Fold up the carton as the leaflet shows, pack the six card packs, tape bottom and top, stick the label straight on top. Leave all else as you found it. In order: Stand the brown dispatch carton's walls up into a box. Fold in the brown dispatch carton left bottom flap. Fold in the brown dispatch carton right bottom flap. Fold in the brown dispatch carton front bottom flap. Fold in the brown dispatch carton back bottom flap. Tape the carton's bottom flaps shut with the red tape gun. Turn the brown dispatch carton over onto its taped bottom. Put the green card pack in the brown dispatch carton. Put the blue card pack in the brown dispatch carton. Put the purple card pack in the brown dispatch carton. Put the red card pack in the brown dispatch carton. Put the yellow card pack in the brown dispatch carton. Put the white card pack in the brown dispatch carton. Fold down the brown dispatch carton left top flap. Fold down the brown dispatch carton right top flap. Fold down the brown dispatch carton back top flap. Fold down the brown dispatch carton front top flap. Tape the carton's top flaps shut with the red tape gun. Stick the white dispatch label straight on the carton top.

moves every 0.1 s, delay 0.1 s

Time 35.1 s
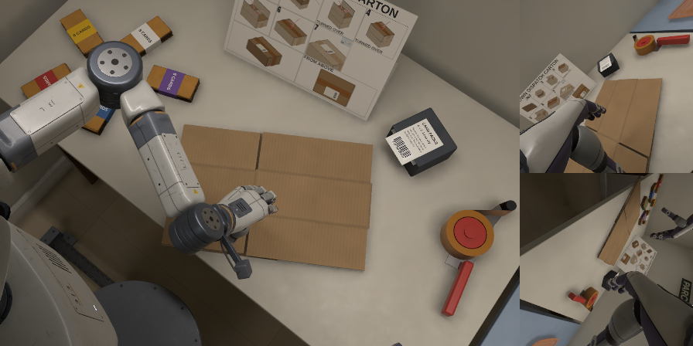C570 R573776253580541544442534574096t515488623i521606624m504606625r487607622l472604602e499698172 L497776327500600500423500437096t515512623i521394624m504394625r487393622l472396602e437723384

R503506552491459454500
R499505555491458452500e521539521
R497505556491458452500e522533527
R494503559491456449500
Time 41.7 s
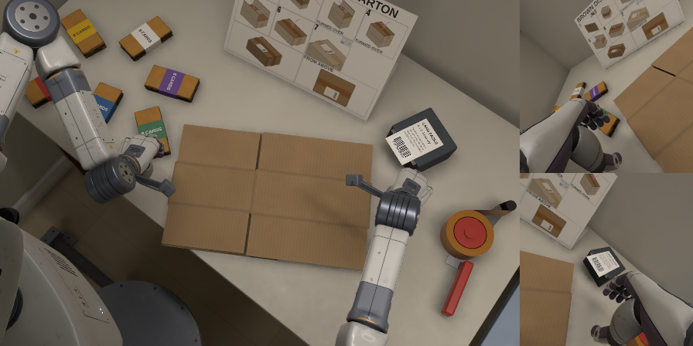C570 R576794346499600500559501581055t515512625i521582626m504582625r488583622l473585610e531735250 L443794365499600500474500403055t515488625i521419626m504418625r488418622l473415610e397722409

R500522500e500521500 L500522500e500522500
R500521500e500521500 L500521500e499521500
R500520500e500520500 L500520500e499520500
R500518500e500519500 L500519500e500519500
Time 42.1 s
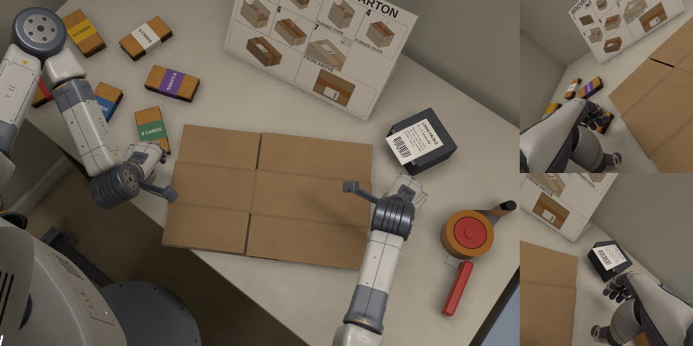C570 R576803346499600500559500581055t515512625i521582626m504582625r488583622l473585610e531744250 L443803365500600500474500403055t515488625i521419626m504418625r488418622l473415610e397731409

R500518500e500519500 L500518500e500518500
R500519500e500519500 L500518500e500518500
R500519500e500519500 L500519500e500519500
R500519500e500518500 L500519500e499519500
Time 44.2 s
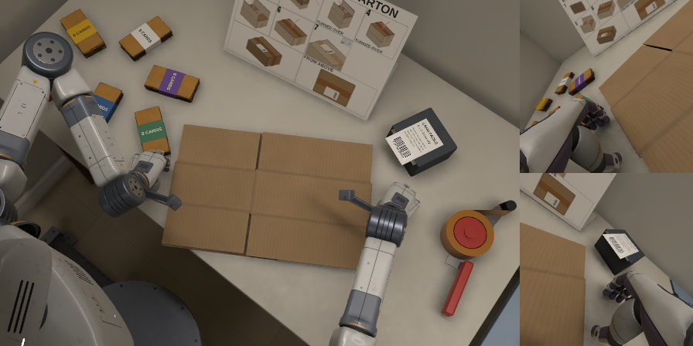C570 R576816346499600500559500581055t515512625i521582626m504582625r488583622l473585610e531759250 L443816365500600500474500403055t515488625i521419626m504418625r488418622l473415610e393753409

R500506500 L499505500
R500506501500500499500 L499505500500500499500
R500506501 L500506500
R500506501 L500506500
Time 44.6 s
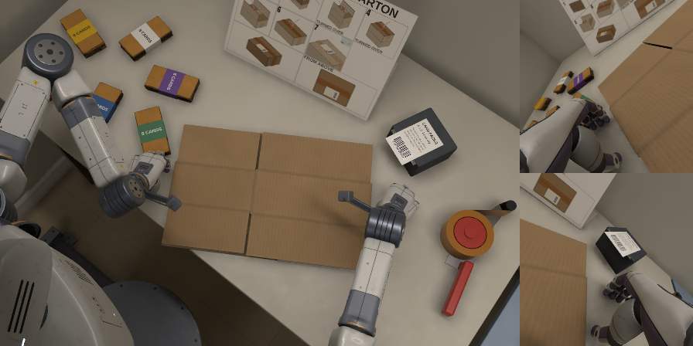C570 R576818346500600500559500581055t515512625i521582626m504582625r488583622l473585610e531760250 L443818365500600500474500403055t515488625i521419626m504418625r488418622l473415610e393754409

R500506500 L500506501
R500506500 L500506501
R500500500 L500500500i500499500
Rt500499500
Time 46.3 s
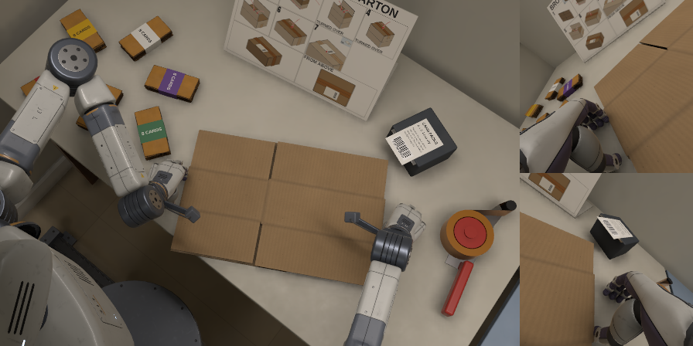C570 R579819333500600500561500579055t513512624i521582626m504582625r488583622l473585610e531760239 L454820361499600501469500405056t514489625i520419625m504418625r488418622l473415610e405752406

R500501485500505500500 L521501537500509499500e475490507
R498501487500505500500t504499500 L521501537500509500500t501498500i502498500e475494507
R496500490500504500500t505500500 L520501537500509500500
R494500492500504500500 L521501538500509499500
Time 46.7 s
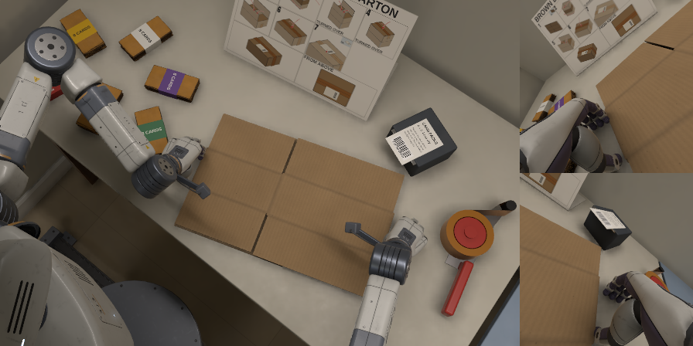C570 R579819326500600500566500575055t512511624i521582626m504582625r488583622l473585610e531760232 L463820376499600500457500410055t515489625i521420625m504419625r488418622l473415610e396747409

R493500494500505501500t505500500 L521501538500509499500i501497500
R491500495500505501500t506500500 L521501537500508499500m500499500
R490500497500504500500 L521501536500508500500e495495501
R489500498500504500500 L521501536500508500500t499499499e497494501
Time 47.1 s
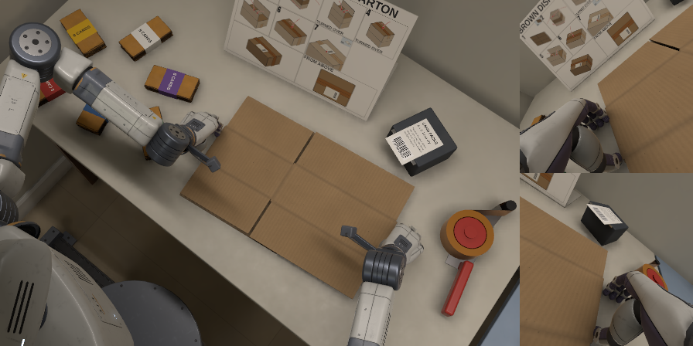C570 R576819323500600500571500571055t514511624i521582626m504582625r488583622l473585610e531760228 L472820392500600500447500415055t516489625i521418625m504419625r488418622l473415610e390746410

R490500499500504500500 L519501534500508499500e499497500
R493500500t505500501 L512501521e500498500
L504501508e500499500
Lt501500501
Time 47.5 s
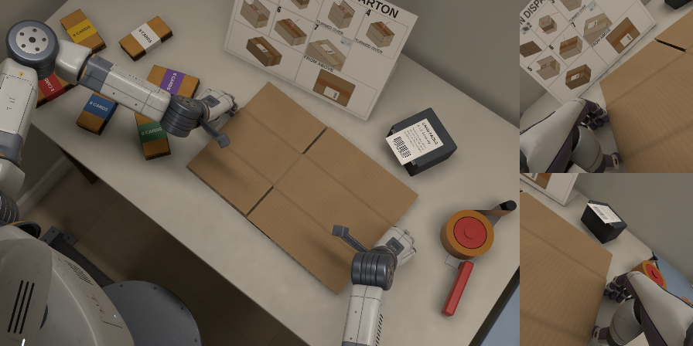C570 R573819322500600500574500567056t516511624i521582626m504582625r488583622l473585610e530759226 L480820405500600500439500421055t514488624i521417625m504418625r488418622l472415610e389744410

Rt503501500
R499500502t503501500 Li501501501
R496497505 L500500500497501497500t501501500
R492493508t503501500 L500499500494501493500
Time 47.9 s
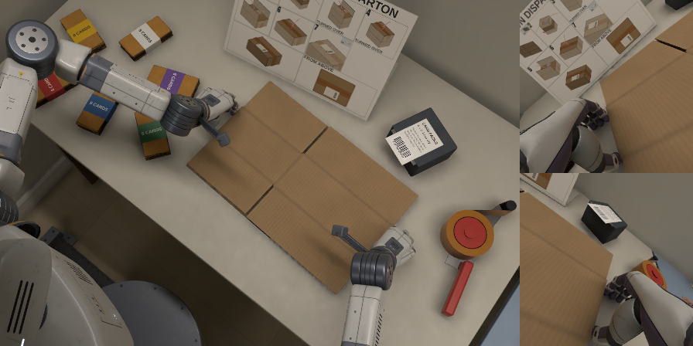C570 R572819322500600500574500567056t516511625i521582626m504582625r488583622l473585610e530759226 L480820405500600500439500421055t514487624i521417625m504418625r488418622l472415610e389744410

R492486509 L499498500490501488500t502501500i501501500
R493480507 L500497499486501483500
R494477506t506501500 L501496498483502481500i502501499
R494478506i502500500 L502495496484503481500
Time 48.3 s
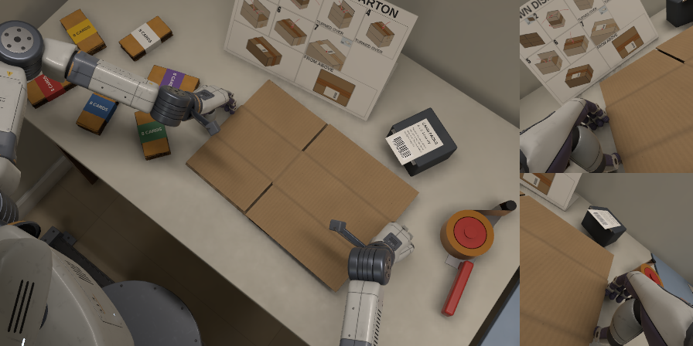C570 R571815323500600500574500567055t512512624i520582626m504582625r488583622l473585610e531758227 L479819406515598487438499421055t513488624i520417626m504419625r488418622l472415610e379746411

R494487506t508500500 L503496495489502487500t504501500
R495495506t509500500 Li503502500
Ri503499500 Lt505501500i504503500
R496500504t510500500
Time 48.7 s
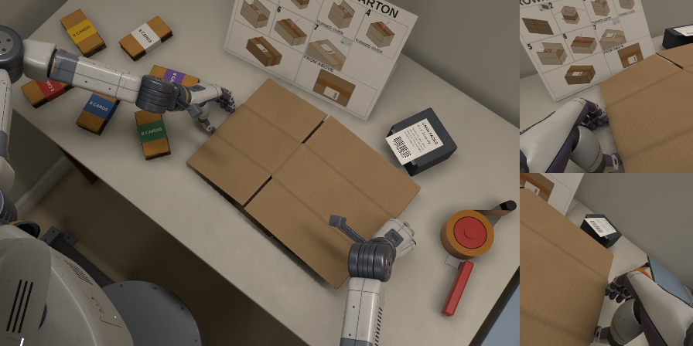C570 R570809324501600500574500567055t512513624i520582625m504582625r488583622l473585610e531756227 L479818405531591473437498422056t513488624i519417625m504418625r488418622l472415610e370749411

Ri503499500 Lt506501501r500499500
R495494505t510499500 L505499494499502498500i504503501
R495480505t511499500 L506499493497502496500t506501501i505503501
R495468505i503499500 L509498490496502495500
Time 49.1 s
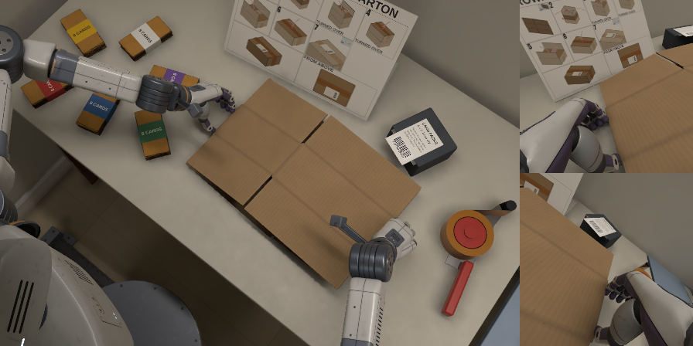C570 R571808324501600500574500567055t513512624i521582625m504582625r488583622l473585610e531755227 L479818405531591472437497422056t514489624i519418625m504418625r488418621l472415610e370749411

R494463506 L511497488495502494500t506500500i505503500
R493463506t510500500 L513497486495502493500
R492464507 L516497485494502492500i504502500e507505500
R491465509500500501500 L519496481493502491500e510506500
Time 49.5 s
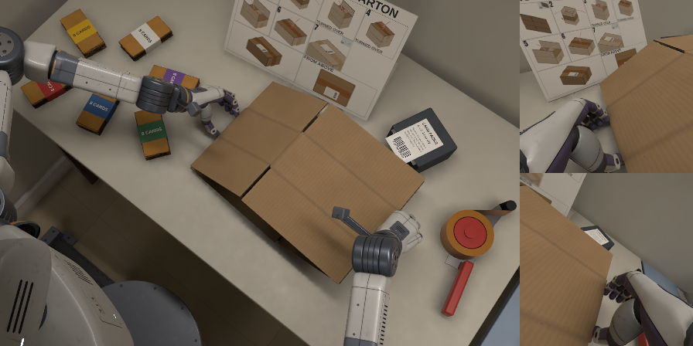C570 R570793325501600500574499567055t515511624i522581625m504582625r488583622l473585610e532750227 L482817403537587467437497423056t516490625i521419625m504418625r488417621l472415610e370750411

R488465511501500503500i501500500 L523495478491502489500t503499500e510509500
R486470512504499506500t509501501 L526493475489502487500t502499500
R485479513508499509500i500500499 L527493475489502487500t501498500i502501500
R484488515512499514500t507501501i499500500 L526493476490502487500
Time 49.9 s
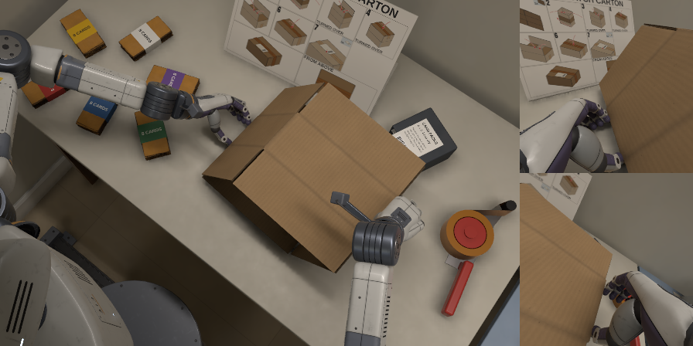C570 R566778328497600503574500567055t517511624i523581625m504582625r488583622l473585610e533745230 L490815395548576457436497424056t518489625i522419625m504418625r488417621l472415610e373754410

R484495515516499518500 L522494481491501488500t498499500
R484500514518499520500t501501500 L517491484491501489500t497500500
R484507513519499520500t499501500i499500500 L512486488491501489500
R486512512519499520500t498501500 L510480491492501489500i500500501
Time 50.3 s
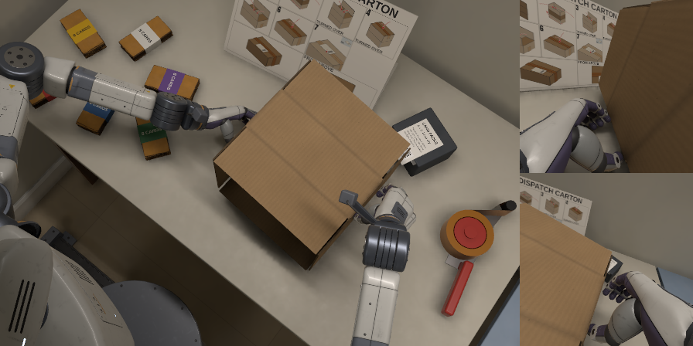C570 R558775335474594524572503569055t521512625i522581625m504582625r488583622l473585610e532749228 L500811386558560446434497425054t517488625i523419625m504418625r488417621l472415610e376763409

R489515510517499519500t498501500 L509475492492500489500
R491515509516499517500t498500500 L510471492493500490500i499499500
R492513507514500514500t497500499 L509470492494500492500
R495510504509500510500 L506479494496501495500i499500499
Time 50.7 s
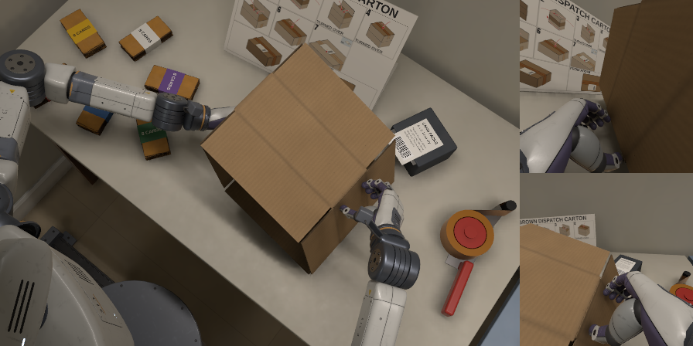C570 R552779341451574545570503571055t519512625i521582625m504582625r488583622l473585610e530759225 L504801382566544439433498426055t516488625i523419626m504418625r488417621l472415610e375767407

R504503496501500502500t498500500 L499504500501500501500i499500500
R511499490496500495500 L493525507505500507500e500494502
R516498486494501493500t499500500 L490534509508500510500e501490503
R518501484495501496500i500501501 L491529508509499511500i500499500
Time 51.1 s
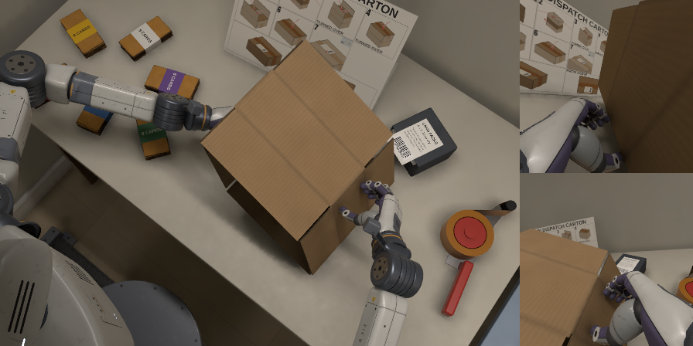C570 R553781340447570549570503571055t516512625i521581625m504582625r488583622l473585610e530761223 L504800382566545439433498426055t516488625i521419626m504418625r488417621l472415610e376767408

R521506482498501501500 L493522506507498512500
R520511483503502508500 L493512507502497510500
R516516488507505518500i500499500 L490503511491494505500
R509517493509507524500 L488496513481492501500
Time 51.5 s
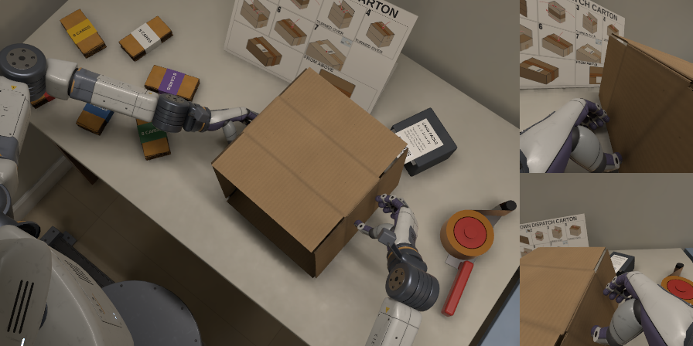C570 R561783333447570548571506570055t515512624i521583626m504582625r488583622l473585610e529761221 L500810385559559445435494424055t516488625i521418626m504418625r488417621l473415610e377763409

R505517497510508526500 L491492511476491500500i500501500
R504517498511508526500 L496490509474491500500
R504516498511507525500 L502489504472492501500e505479504
R504515498511507525500 L506488503470493502500e510478504
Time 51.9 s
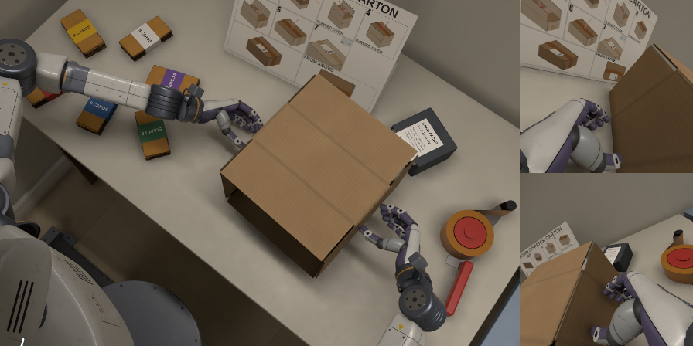C570 R564789331433540563574522564055t515512624i521582626m504582625r488583622l473585610e526770220 L497807390565542437445468422055t516488625i521418626m504418625r488417621l472415610e373759409

R504514498510507524500 L507488502471493502500e507490502
R502514499510507523500 L506490501471493502500e502507499
R500513500510507523500 L506490500470494502500e501514498
R499511502509506521500 L507490499473494502500e503513498
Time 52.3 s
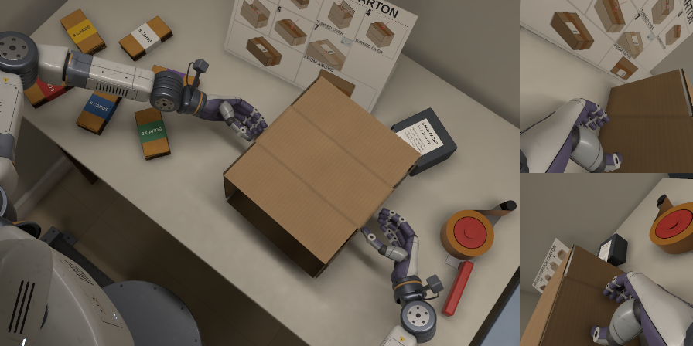C570 R565793331432509573570535562055t515512624i521582626m504582625r488583622l473585610e522780221 L500802390571519432454440435055t516488625i521418626m504418625r488417621l472415610e375755410

R496509505506504514500 L510493495482496501500
R493504507503502507500 L511495492491498501500
R490501508e499501499 L510497492
R492498507e501498499 L508497493
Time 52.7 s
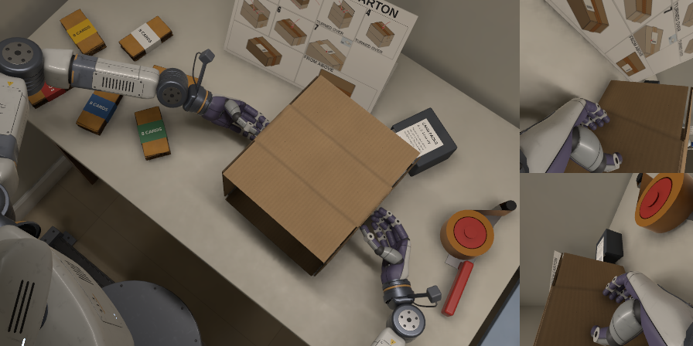C570 R564797332439483577565545562055t515512624i521582626m504582625r488583622l473585610e519786222 L504797389575499434460420455055t516488625i521418626m504418625r488417621l472415610e378759410

R495498504500500500500e500499499
R495499504 L503499495
Rt499499501 Lt499501500
Lm500501501
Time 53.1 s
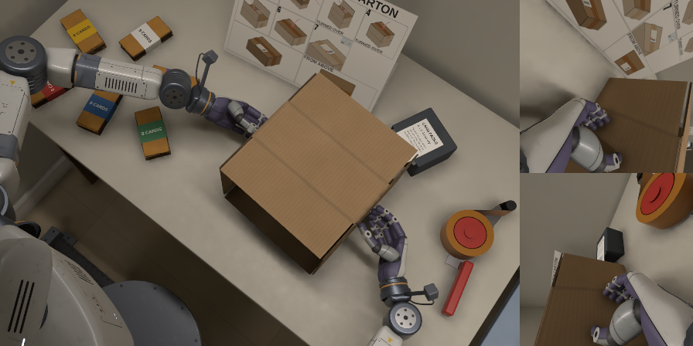C570 R563796333439482577564545562055t515512624i521582626m504582625r488583622l473585610e519786222 L505797388576499434460420455055t515487624i521418626m504417625r488417621l472415610e379758410

R495492503497500502500 L503492494497500502500
R495470500488500510500 L504472491488500511500m500502501
R495452495479500518500 L505453487479501518500t500502500
R494450488474501522500t499501500 L504450481475502522500
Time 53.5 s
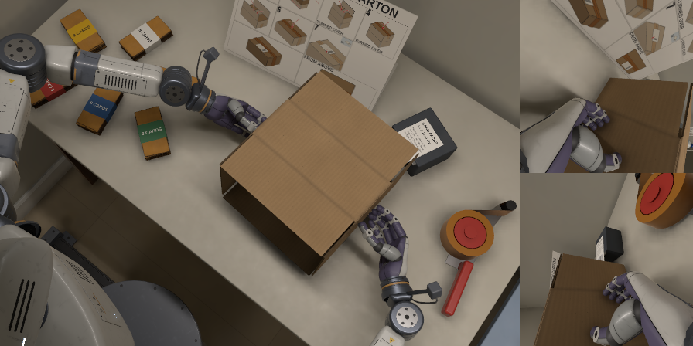C570 R563792333440483578561554559056t515511625i521582626m504582625r488583622l473585610e521781219 L505793388576499435466414462055t515488624i521418626m504417625r488417621l472415610e379754410

R493460483473502523500 L504459476474502523500
R494470480474502523500 L505469473474502523500e526478500
R495479477474501523500 L506478471475502523500
R494487476474501523500e504473499 L506486470475502523500
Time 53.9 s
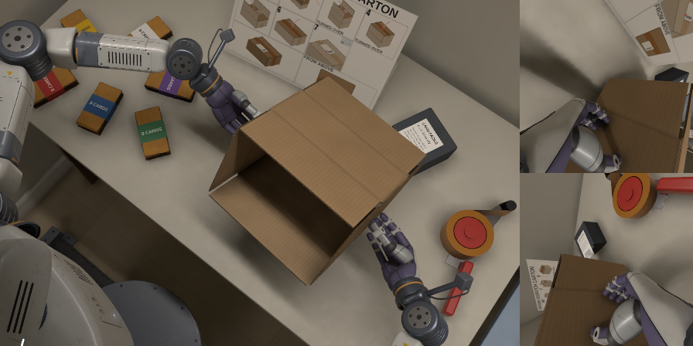C570 R562775325446493584538587532055t515511625i521582626m504582625r488583622l473585610e527759211 L505776380575501433498400496055t515489624i521418626m504418625r488417621l472415610e386744411

R494494476474501523500e505477505 L505494469474502523500
R494502478474501524500r500499500 L504502471474502524500
R494510481474500524500 L504510474475502524500
R495518486475500524500 L505518478475502524500e529522492
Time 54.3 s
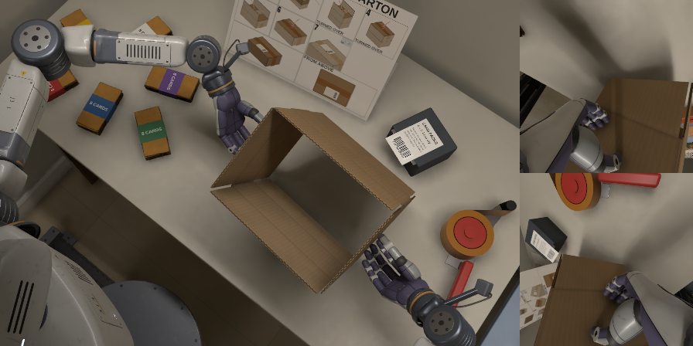C570 R562772313449504586504600498055t515512625i521582626m504582625r488583622l473585610e528751212 L506773370572503431532410530055t515489624i521418626m504419625r488417621l472415610e396742409

R495523491477500522500 L504523483477501521500e525531491
R495524497483499516500 L503525488483501516500t500500501e518532491
R495520501490499509500t498501500 L503521492490501509500e512523493
R495512503t498501500 L503512493t499499501m501499501e507513496
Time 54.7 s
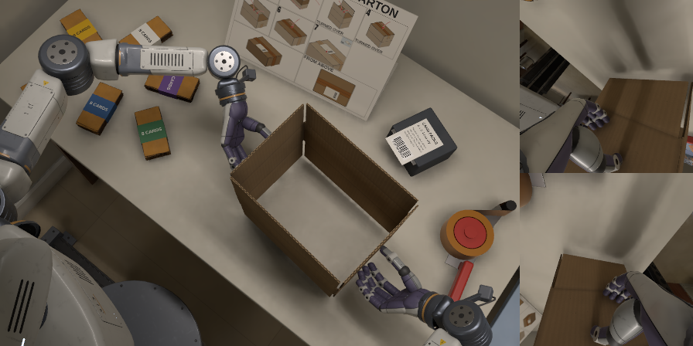C570 R561781307446513583474591469055t516512625i521582626m504582625r488582622l473585610e531750220 L506782364570503429556436553055t515489624i521418626m504419625r488417621l472415610e405753406

Rt498501499m499499501 L503502494499500501500t499499500e504505498
R495500504
Lt499500499i500501500
R498500503t498500500 L501500498t500495499i500503500m499501500
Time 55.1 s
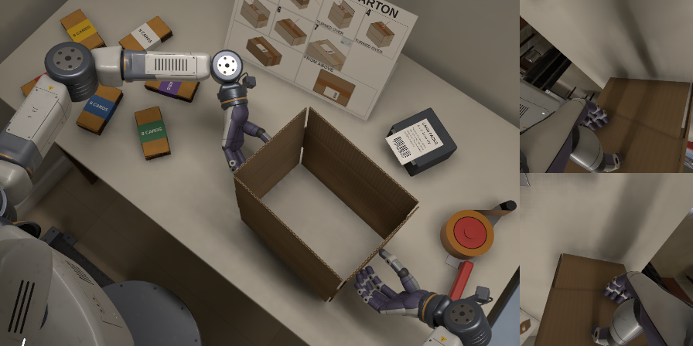C570 R561784307446514583471589465055t515512624i521582626m504583625r488582622l473585610e531751222 L506785364570503429559441555055t515489625i521418626m505419625r488417621l472415610e406756405

R505499496 L494500505t500494500
R510494488501499499500t498491500i500508499m500507500r500509500l500504500 L488498512504501498500t500495500
R509483483504496494500t501480501i500520500m500520500r500521500l500513496 L485493515515503492500t500507501i500492501m500493501r500493501l500494498
R504471484506493489500t502480500i500522499m501523500r500523500l500515494 L487487511526506487500t500521501i500480501m500481501r500486501l500486496
